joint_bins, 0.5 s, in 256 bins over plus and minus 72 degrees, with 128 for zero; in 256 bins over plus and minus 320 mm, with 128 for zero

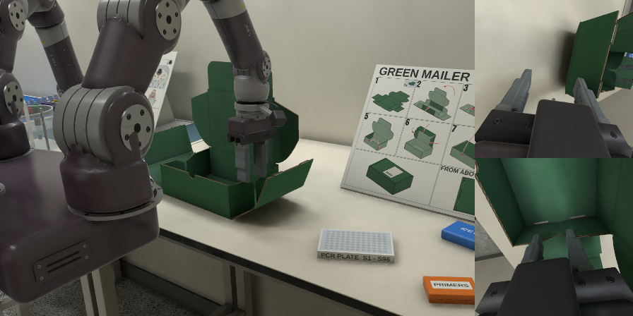R joints -12 37 7 101 2 39 -75, 450 -98 81, -7 0 -100, 99 -7 -7, 39. L joints 36 28 33 98 64 50 -86, 433 267 80, 35 -61 -71, -5 -77 63, 70. Torso joints 727. Base. Camera -295 -754 448, 69 65 -32, 67 -74 -6

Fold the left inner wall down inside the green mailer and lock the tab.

128 128 128 128 128 128 128 110 128 129 128 127 128 129 128 189 128 128 128 128
